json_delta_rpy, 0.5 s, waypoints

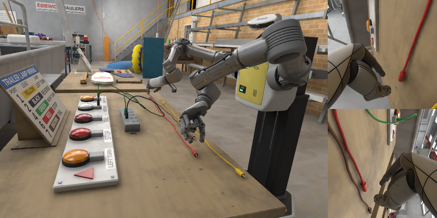R 560 -429 57, -3 -80 -59, 100 -4 1, 12, tips 15 31 134, 17 71 135, 7 47 80, -11 44 71. L 588 347 57, 4 81 -59, -100 4 -1, 12, tips 15 -30 135, 17 -71 136, 7 -46 80, -11 -44 71. Base. Camera 909 984 370, -29 -91 -29, -96 28 5

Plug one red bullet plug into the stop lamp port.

{"right": {"position": {"x": 5.4, "y": -6.8, "z": -11.9}, "rotation": {"roll": -0.4, "pitch": 0.1, "yaw": 0.5}, "grip": 0.15, "thumb": {"thumb_x": 0.0, "thumb_y": -2.0, "thumb_z": 0.0}, "index": {"index_x": 0.0, "index_y": 2.0, "index_z": 0.0}, "middle": {"middle_x": -0.4, "middle_y": -0.1, "middle_z": -0.5}, "ring": {"ring_x": 0.0, "ring_y": -0.2, "ring_z": -0.1}}, "left": {"position": {"x": 4.0, "y": 1.4, "z": -15.5}, "rotation": {"roll": -0.1, "pitch": 0.0, "yaw": 0.1}, "thumb": {"thumb_x": -0.1, "thumb_y": -0.1, "thumb_z": 0.0}, "index": {"index_x": -0.2, "index_y": -0.1, "index_z": -0.7}, "middle": {"middle_x": -0.1, "middle_y": -0.1, "middle_z": 0.3}, "ring": {"ring_x": 0.0, "ring_y": 0.0, "ring_z": 0.1}}}
